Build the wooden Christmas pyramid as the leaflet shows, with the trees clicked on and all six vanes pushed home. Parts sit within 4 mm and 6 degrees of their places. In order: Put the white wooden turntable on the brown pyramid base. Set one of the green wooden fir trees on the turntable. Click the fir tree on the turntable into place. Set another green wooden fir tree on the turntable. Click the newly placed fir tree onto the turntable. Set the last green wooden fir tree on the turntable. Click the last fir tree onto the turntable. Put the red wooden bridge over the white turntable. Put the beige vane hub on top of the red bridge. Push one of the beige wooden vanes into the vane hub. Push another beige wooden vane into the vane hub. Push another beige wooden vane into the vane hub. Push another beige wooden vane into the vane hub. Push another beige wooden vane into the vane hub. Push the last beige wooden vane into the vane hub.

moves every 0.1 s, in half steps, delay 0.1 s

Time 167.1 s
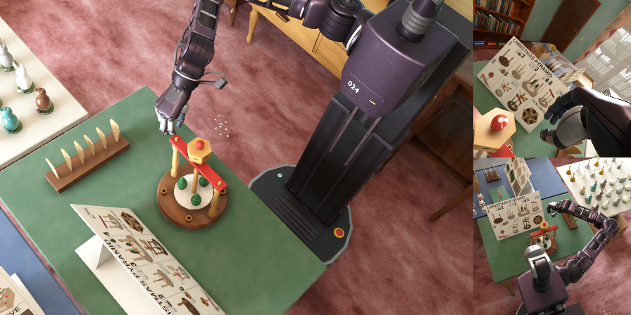C559 R491734400504600492441496419014t512526604i520552605m505553605r492534555l482533550e517688488

hold
hold
hold
B500498501
B499494504
B499487508
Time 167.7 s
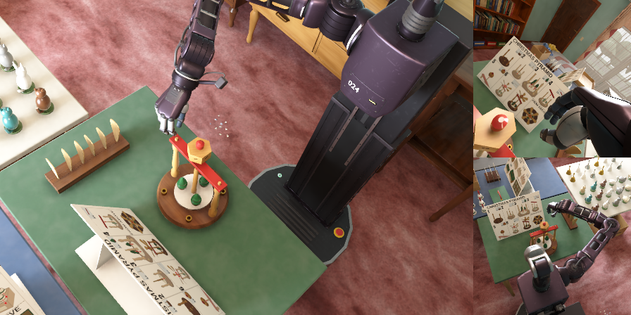C559 R491734400504600492441496419014t512526604i520552605m505553605r492534555l482533550e517688489

B498480512
B498474516
B497468520
B497462524
B496456527
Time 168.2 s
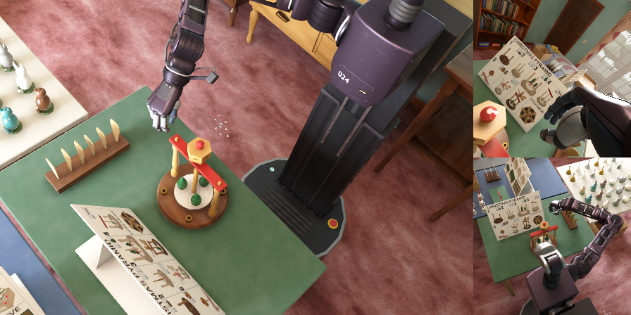C559 R486734403504600493446496416014t512526604i520552605m505553605r492534555l482533550e508688492

B496452530
B496447533
B496444535
B496442536
B496439538
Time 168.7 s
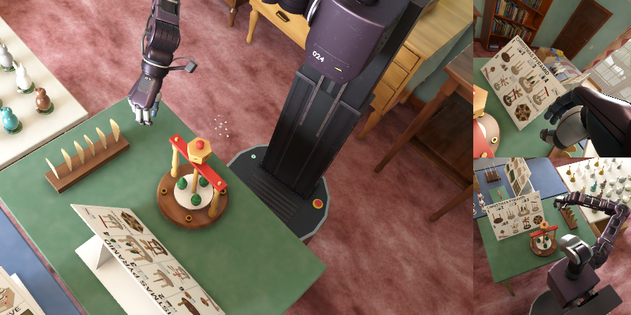C559 R474734407505600493455496411014t512526604i520552605m505553605r492534555l482533550e488688497

R502500499 B496438539
B496436540
B496436540
B495437539
B495438538
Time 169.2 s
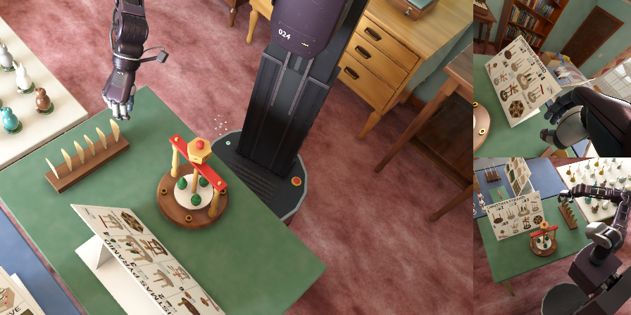C559 R460734409506600494468496405014t512526604i520552605m505553605r492534555l482533550e460688501

B496439538
B496443536
B496447533
B496450531
B497455528
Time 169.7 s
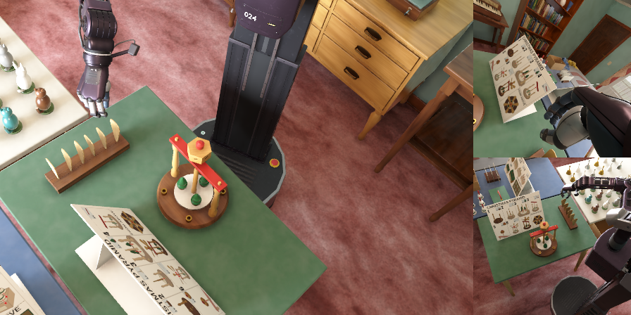C559 R446734410507600495481496402014t512526604i520552605m505553605r492534555l482533550e434688501

B497460525
B497465522
B497471518
B498477514
B498484510
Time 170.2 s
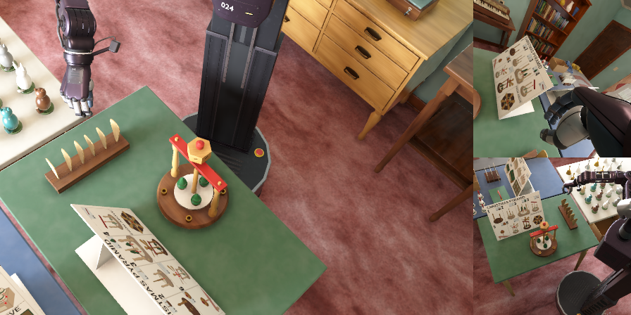C559 R437734410507600495489496401014t512526604i520552605m505553605r492534555l482533550e417688499

B499490506
hold
hold
hold
R482530497499512496500
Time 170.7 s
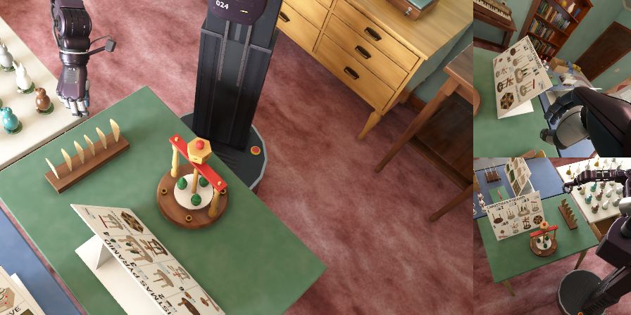C559 R436734410507600495490496401014t512526604i520552605m505553605r492534555l482533550e413688499

R458562494500524494500
R445584490500532492500
R446586487497534490500
R446590487497534490500
R446588487498534492500
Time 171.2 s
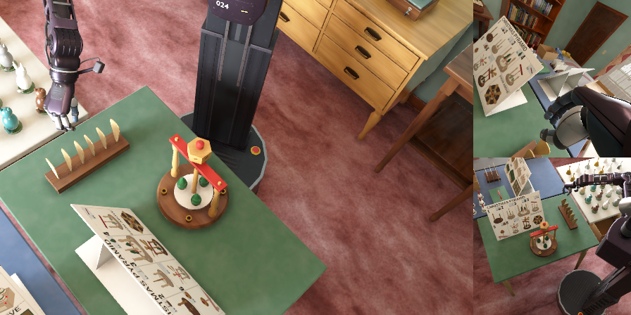C559 R425751407513599493468497405014t512526604i520552605m505553605r492534555l482533550e414693498

R444590488498534492500
R444590488497536490500
R444588488497536490500e515536466
R446586487498534492500
R455576489498530494500
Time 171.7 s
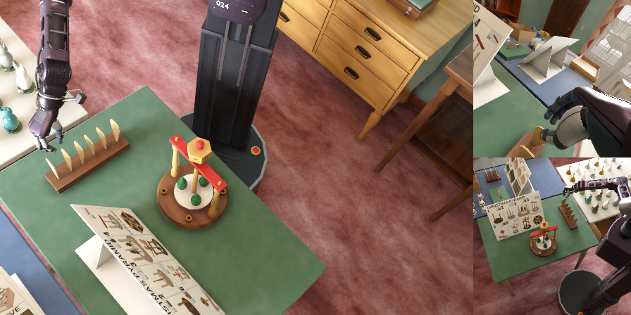C559 R411773404518597487442500419014t512526604i520552605m505552605r492534555l482533550e416702492

R466564491498524494500
R482536495
R495514497
R502500499
hold
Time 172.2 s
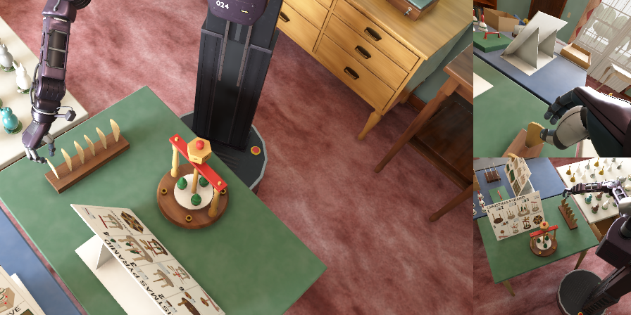C559 R404785402520597484431502427014t512526604i520552605m505552605r492534555l482533550e420709485

hold
R504518499501504498500
R505538494503508497500
R506546494503508497500
R506536494
R506520498
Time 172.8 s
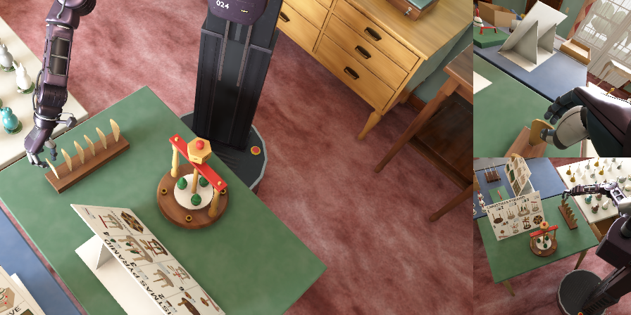C559 R405791401521597484429504430014t512526604i520552605m505552605r492534555l482533550e423713482

hold
hold
Rt500505500i500496500m500495500
hold
Ri500495500m500494500
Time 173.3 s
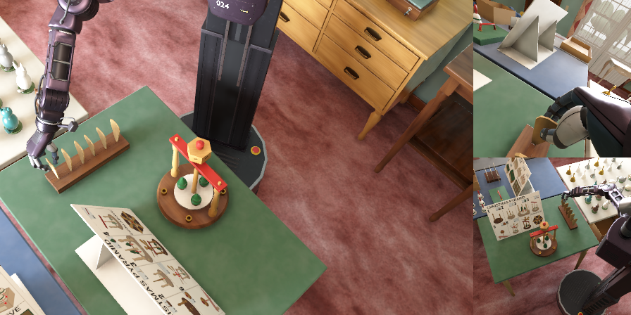C559 R405793401521597484428504430010t512528604i520550605m505550606r492534555l482533550e424715481

Rt500504500i500495500m500494500
Rt500504500i500495500m500494500
Rt500504500i500495500
Rt500503499i500499499m500498499
Rt501508497i499498498m499497497r500500498l501500499
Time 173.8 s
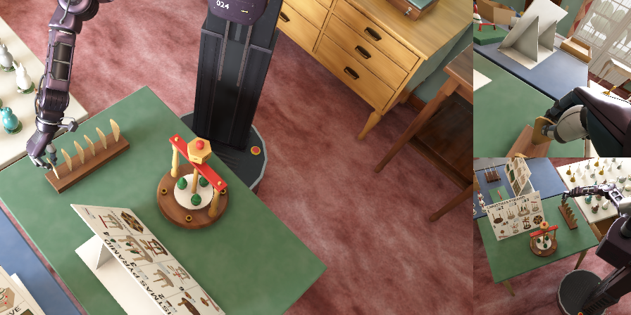C559 R405793401521597484428504430000t512531605i520545606m506544606r492534555l482533550e424715481

R502494501t501510496i499498498m499496497l501500498
R504472499i499496499m499495498r500500497
R509448495501502496500i499495499l501500498
R533444479502506485500r500500498l501500498
R560456463505510474500m500495497r500500498e505478474
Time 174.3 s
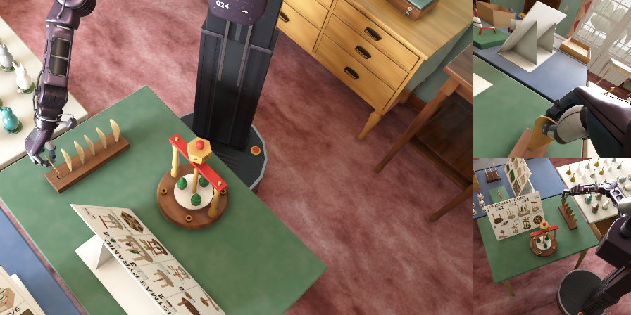C559 R406787400523596484428506431000t512533604i520545605m505544606r492534552l483533548e422712482

R579470451507510467500r500500498l500500498e516488457
R583476450506512465500e521496458
R582478454506512465500r500500498l500500498e523500460
R580476459506510465500
R577472464508508464500
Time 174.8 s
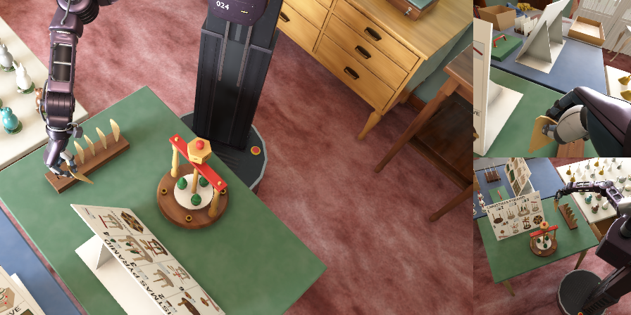C559 R426780388548587485426530439000t512533604i520545605m505544605r492533550l482533545e426709473

R575468471507506462500r500501498l500501499
R571464480505504463500
R569460487505502463500
R567456494505500463500
R565452499505498463500
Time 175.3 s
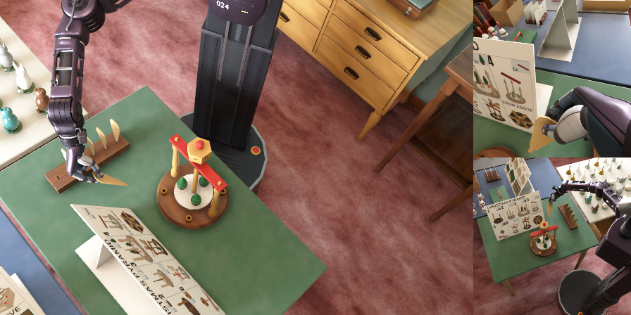C559 R444771382573568487438556445000t512533604i520545605m505544605r492534548l482534544e430710467

R562450506503498461500r499501499l500501499
R559448509503496461500
R557448514504496463500
R557448516505494463500
R559448516505494463500e497500503
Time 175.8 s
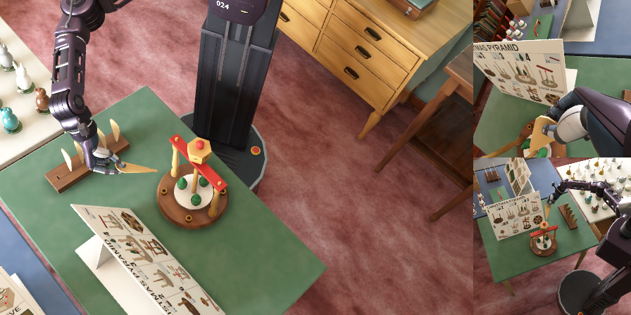C559 R460757384591541491461574446000t512533604i520545605m505544605r491535547l482535543e430710468

R558448514503494461500e497502505
R555454515502494466500
R548462515502496472500
R532478509501498483500
hold
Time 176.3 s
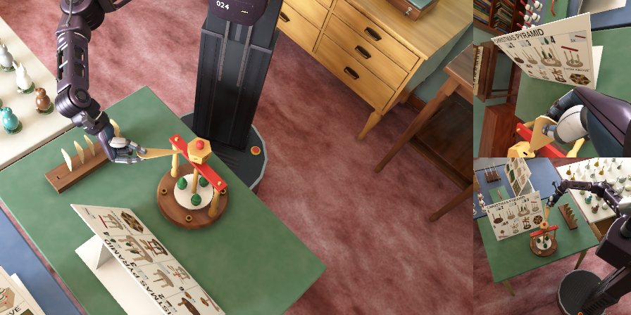C559 R473745387599514496486584447000t512533604i520545605m505544605r491535547l482535543e429711469

hold
hold
R504498501494502502500
R507498502489504503500
R507500504489504503500
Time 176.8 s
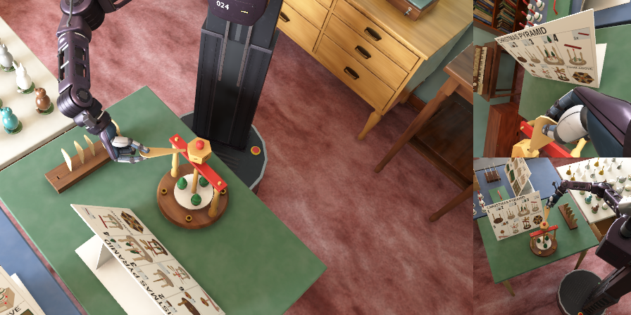C559 R474745387599513495486583445000t512533604i520545605m505544605r491535547l482535543e429712470

R509500503
R511500503
R511500503
R511502503
R509500503
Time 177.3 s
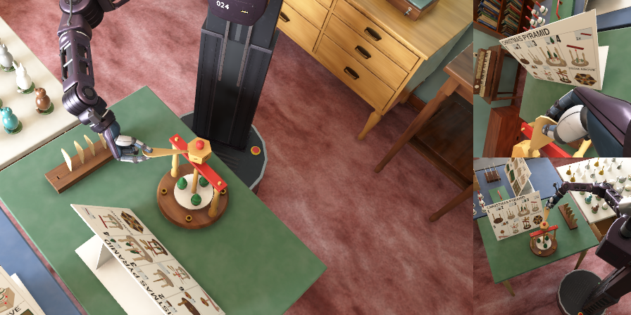C559 R476746388599514494485580442000t512533604i520545605m505544605r491535547l482535543e428712472

hold
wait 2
R509500502t501507498m500496498r500501500
R514502504t500506498r500501501l500500501
R516502506i499497499m499497499
R516502506t500505499m499497499r500500501
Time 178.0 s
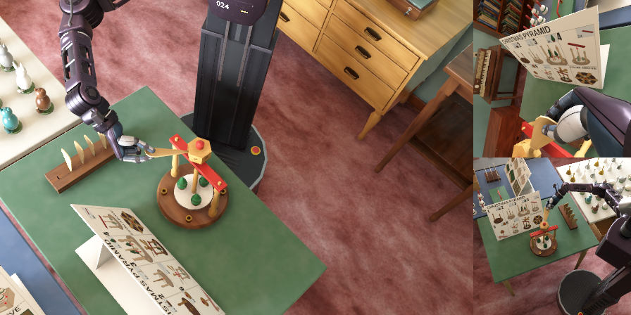C559 R477746388599514494485580442000t512532604i520544605m506544605r491536547l482535543e428713472

R516502506r500499501l501500501
R514502506501502502500r500499502
R507500517502508506500l501499502
R501498531503514510500
R500496548505520515500
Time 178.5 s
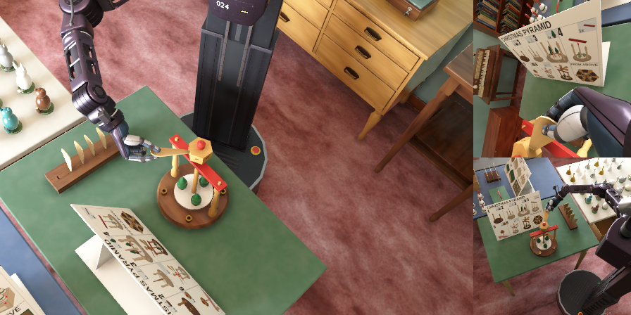C559 R480747389598516491482580443000t512532605i520545605m505544606r491535550l482534545e427712473

R505496557507524517500i500498499
R510496560508526519500
R516496560510526518500e475456535
R522496558513526517500t501505498r500500501
R525496555515528514500
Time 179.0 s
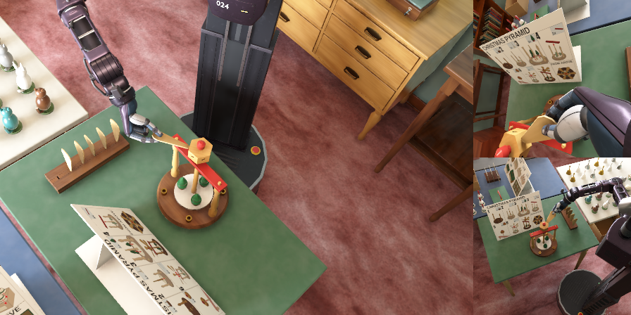C559 R480747402591531473460579454000t512532605i520545605m505544606r491535550l482534546e419703484

R531496553517528514500
R533498548516526512500
R532498538513524509500
R527498527512518507500
R519498515507510504500
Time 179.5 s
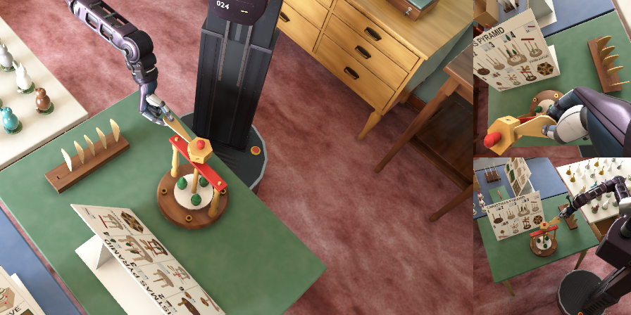C559 R487746414579544458443578475000t513532604i520545605m505544606r492535551l482534546e418701485

R510498505502504501500
hold
hold
hold
hold
hold
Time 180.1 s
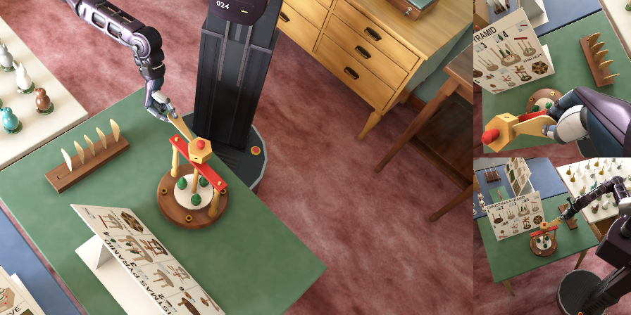C559 R489746416577547456441578480000t513532604i520545605m505544606r492535551l482534546e419702483

R504502501
Rt499504499
hold
hold
R502500499t500502499i500499500m500498499
Rt501500500i500500501m500499500
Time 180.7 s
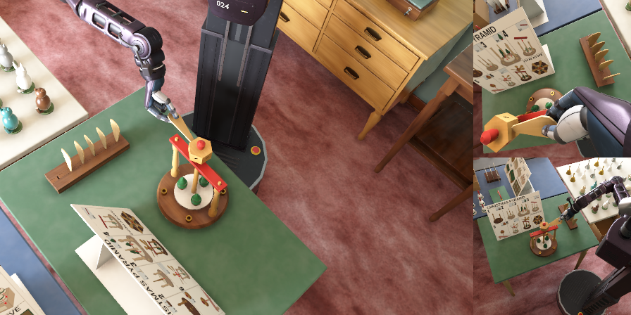C559 R489746416577547456441578480000t512532604i520545605m505544606r492535551l482534546e419702483

R500502500t500498500i500502500m500502500
Rt500499500i500501500m500501500
R500502500t500498500i500503499m500503500
R502502499t500501500i500501500m500502500
R502504499t500494500i500508500m500510500r500500502l500500501
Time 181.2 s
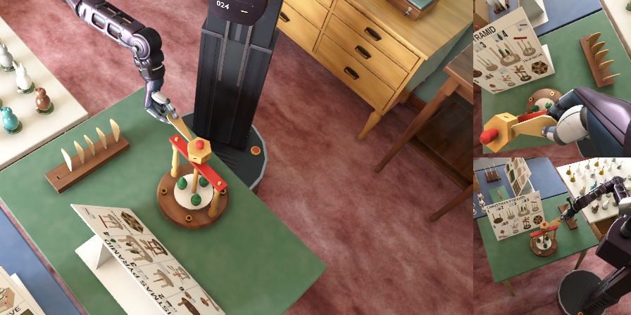C559 R488747416577547456441578480003t512530604i520546606m505546606r492535551l482534546e419702483

R497500503m500508499l500499502
R477486515l500499502
R453476525501498502500r500500502l500499502
R428482526500494513500
R417500521499490523500l500500502
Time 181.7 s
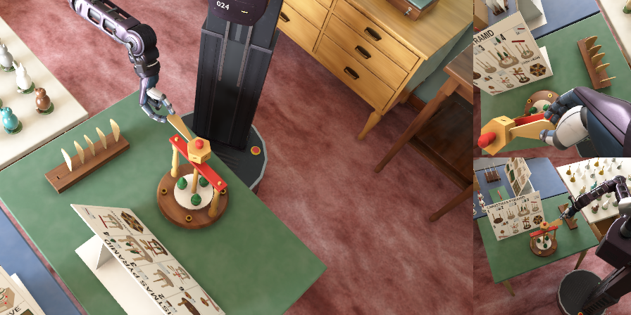C559 R484745418577547456441578480017t512524604i520554606m505554605r492535553l482533548e417700489

R417520508499486532500r500500501e487478541
R424534498498484536500t500501500m500499500
R431540492496482537500r500499501
R431542492496482537500i500499500
R429542492498482536500
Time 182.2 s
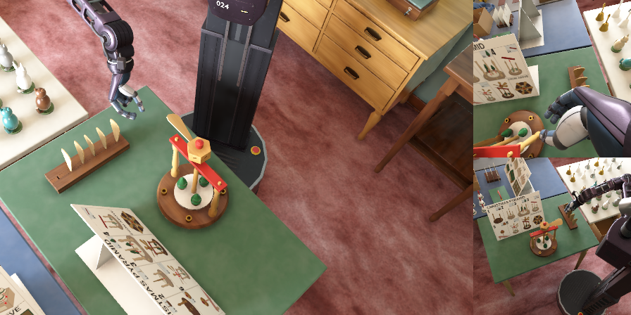C559 R463750420567565464426560470017t512525604i520554606m505554605r492534555l482533550e414696498

R430542490498482536500
R429544488496482537500
R429546486496480537500
R429546486496480535500
R428548484496480535500
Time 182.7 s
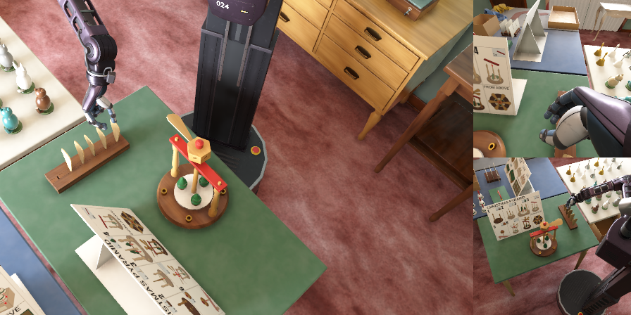C559 R444762418549582472417535456016t512525604i520553606m505554605r492534555l482533550e414698499

R430550483498480534500
R429550480498478534500t500501500i500499500e505508482
R427552480498476534500m500499500
R427550480495478533500
R438550483496482528500
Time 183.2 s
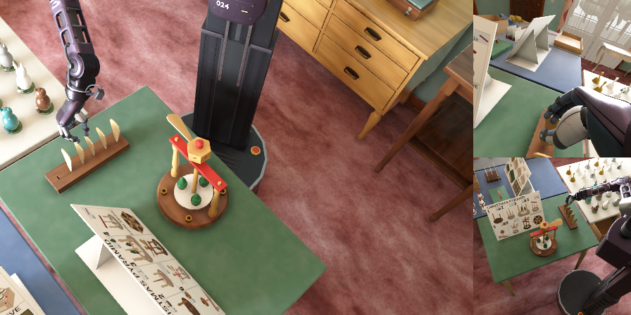C559 R424775414528593478421510439015t513526604i520553606m505554605r492534555l482533550e415701496

R454542487496486522500
R475526493498492513500
hold
hold
R504498499500500500500
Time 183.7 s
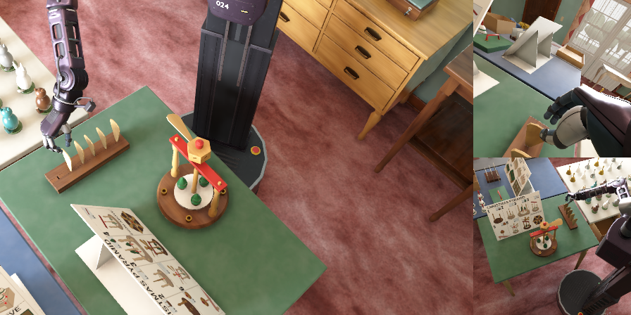C559 R413785411515596479428496431014t513526604i520552606m505553605r492534555l482533550e417706493

R502498499
hold
hold
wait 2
R502496499
hold
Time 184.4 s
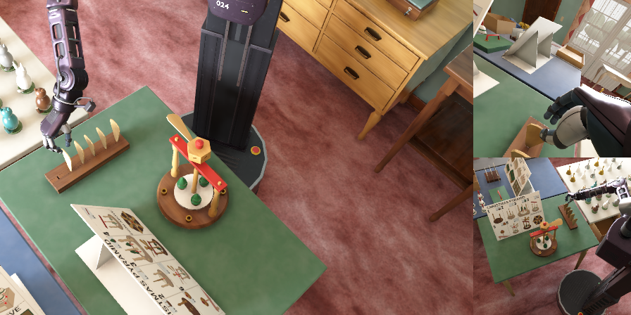C559 R413784411516596479428496431014t513526604i520552606m505553605r492534555l482533550e417706493

hold
hold
R504520499
R507540496
R508546493
R506536494
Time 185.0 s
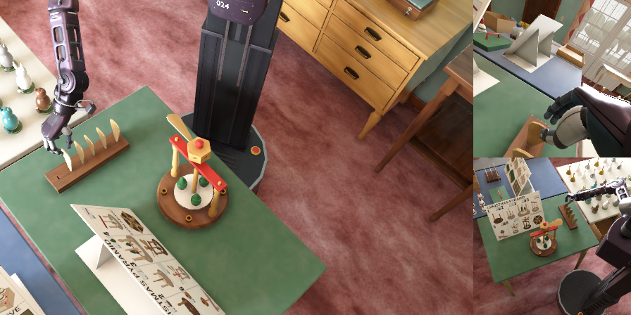C559 R413788410516596479428497431014t513526604i520552606m505553605r492534555l482533550e418708491

R505520496
hold
hold
Rt500505500i500494500m500495500
hold
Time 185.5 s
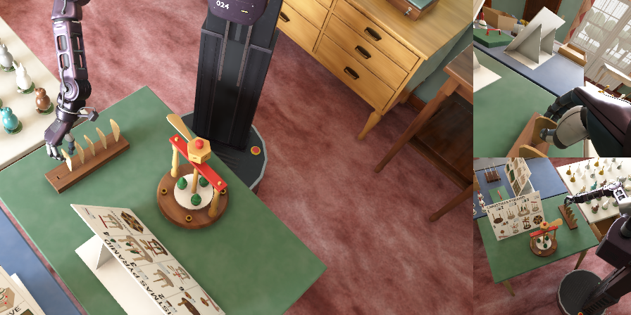C559 R414793409516596479428496431014t513526604i520552606m505553605r492534555l482533550e419712489

Rt500505500i500494500m500495500
Rt500505500i500493500m500495500
Rt500504500m500495500
Rt500505500m500495500
Rt500505498i499497499m500499499
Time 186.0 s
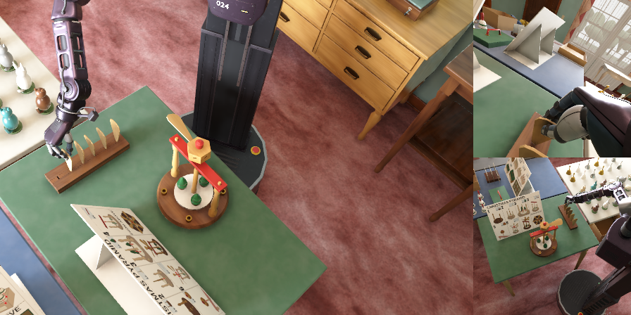C559 R414793409516596479428496431000t513532605i521544606m505545606r492534555l482533550e419711489

Rt501510496i498495498m500498498r500500498l501501498
R502494501
R502466501t501511497i498493498m499495498r500500497
R504434501t501510497l500500498
R516410491502502499500r500500498e484448509
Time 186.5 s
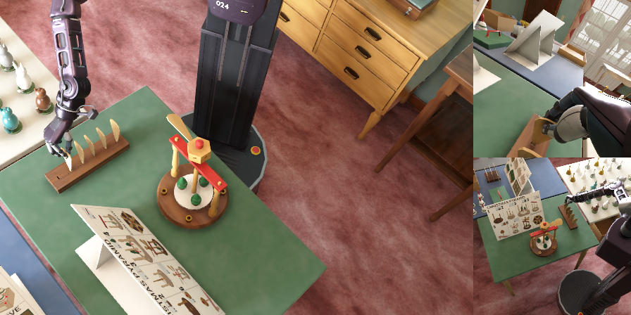C559 R414789409515596479428496431000t512533605i520544606m505545605r492534553l482534548e419710490

R530404476505506496500e490450495
R551416453508510493500r500500498l500500498e503458461
R566436436510514491500
R577452422511518488500
R580458419511520488500r500500498l500501498
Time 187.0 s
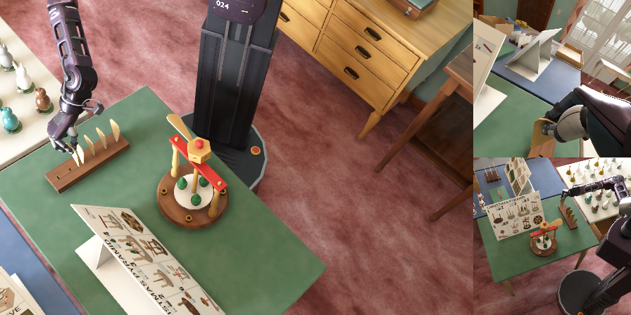C559 R425769399519597482422504437000t512533605i520543606m505545606r492534550l482534545e418700485

R580460419512518486500
R581462423512518484500
R582460431510516478500r500501499l500501499
R582460440508514472500e550486439
R571464458506510465500
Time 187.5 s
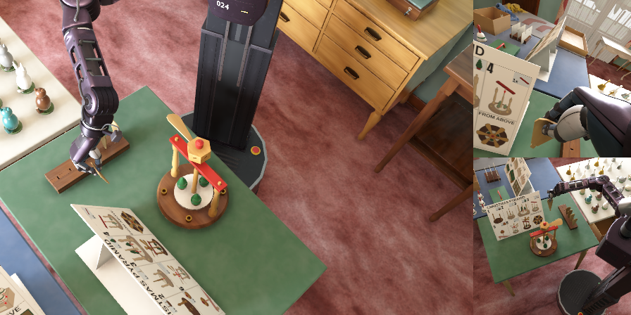C559 R445760380532594488416522451000t512533605i520543606m505545606r492534548l482535543e430698463

R558470476503506461500
R546476492500502460500r500501499
R539480503499500461500
R533482511496500459500
R528486517496498459500
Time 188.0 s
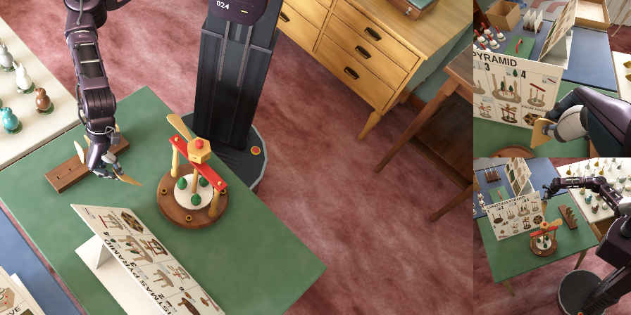C559 R459753376561579488426550455000t512533605i520543606m505545606r492535547l482535543e435698458

R523488522496496459500
R522490525494496460500
R521490527494496460500
R519492528494496460500
R519492528494496460500
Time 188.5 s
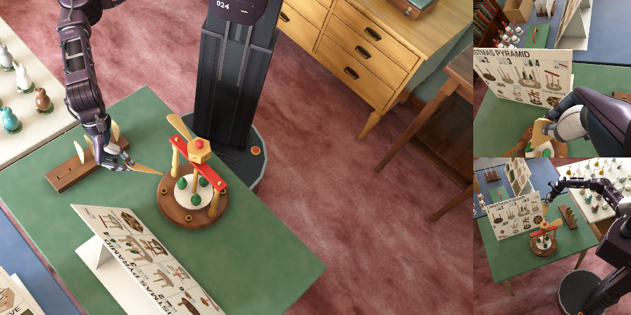C559 R465749381584552488449570451000t512533605i520543606m505545606r492535547l482535543e430704465

R521492527494496460500e486526531
R521492527494496460500
R521492527494496460500
R522494525493496464500
R523496522495496470500
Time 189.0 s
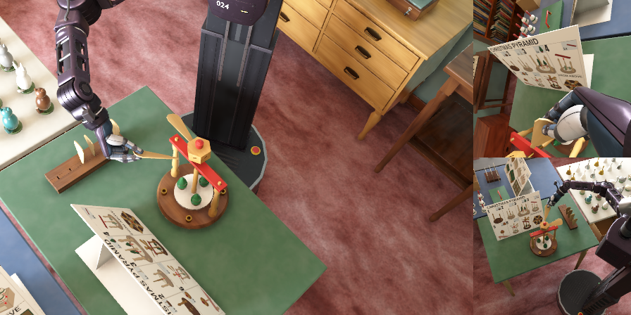C559 R470747388597520489477581445000t512533605i520543606m505545606r492535547l482535543e427711473

R517498514497498482500
hold
hold
R502498501
hold
R504498501504500499500t503511496m500495497r499501500
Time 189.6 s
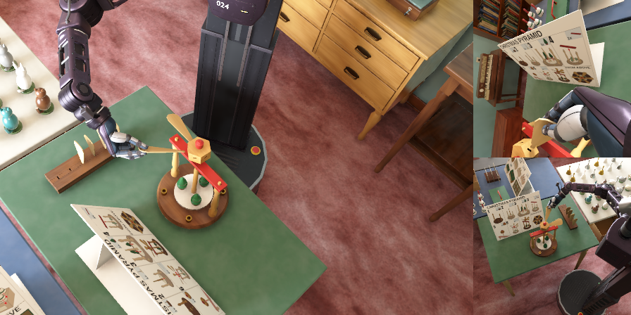C559 R472746390599509489487581443000t512533605i520543606m505545606r492535547l482535543e427715476

R504500501512502498500
R504500501516502497500
R504500501518502497500
R507500502514502498500
R509500502
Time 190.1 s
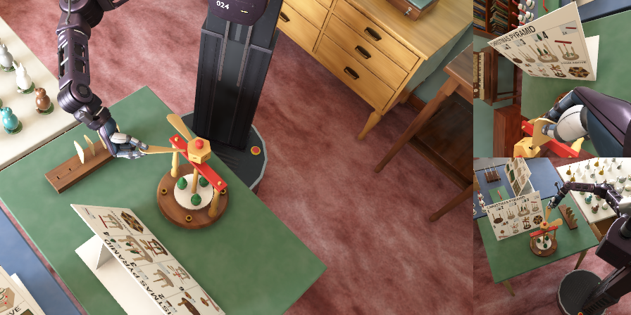C559 R473746390599508489488587453000t513533605i520543606m505545605r491536547l481535543e427714474

R511500503
R511500503
R511500503
R511500503
R509500503
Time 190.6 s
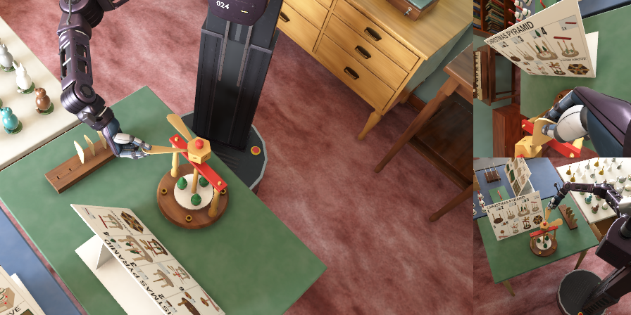C559 R475746390599508489488588454000t513533605i520543606m505545605r491536547l481535543e427714474

R507500502
hold
hold
hold
R506502505498502499500t502510497i498495498m500496498
R511502507497504497500t502509497i499496498
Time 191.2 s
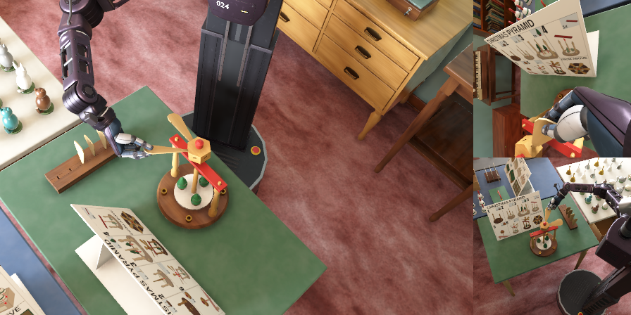C559 R475746390599508489488588454000t513533605i520543606m505545605r491536547l481535543e427714474

R515502508497504497500t502508498m500497499r500500501l501499501
R516500506r500499501
R516502504t502507498r500499502l501499502
R514502504i498496499
R508500514501506504500
